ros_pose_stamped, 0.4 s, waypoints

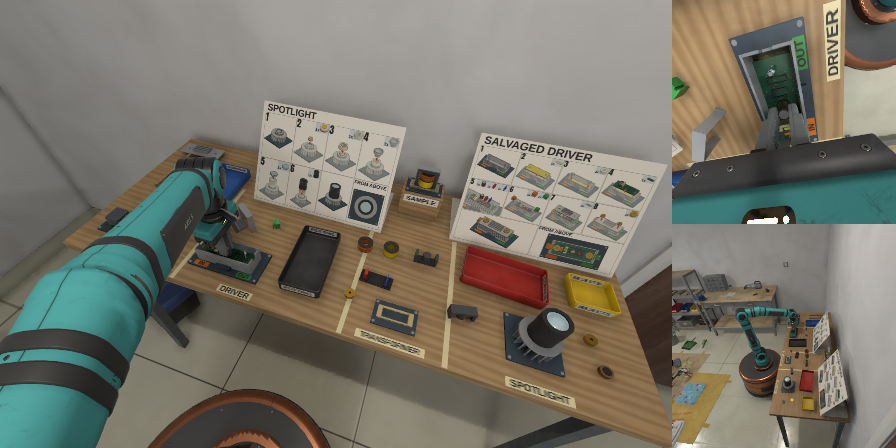R 392 319 54, 0 0 -100, -95 -32 0, 14. Base. Camera 158 -193 674, 56 40 -73, 60 -80 2
pose: {position: {x: 0.3921, y: 0.3188, z: 0.0543}, orientation: {x: -0.812, y: 0.584, z: 0.001, w: 0.001}}
gripper: {position: 0.0143}
base: {forward: 0.0000, left: 0.0000, turn_left: 0.000}

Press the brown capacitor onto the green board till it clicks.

pose: {position: {x: 0.3918, y: 0.3191, z: 0.0432}, orientation: {x: -0.812, y: 0.584, z: 0.000, w: 0.000}}
gripper: {position: 0.0000}
base: {forward: 0.0000, left: 0.0001, turn_left: 0.000}
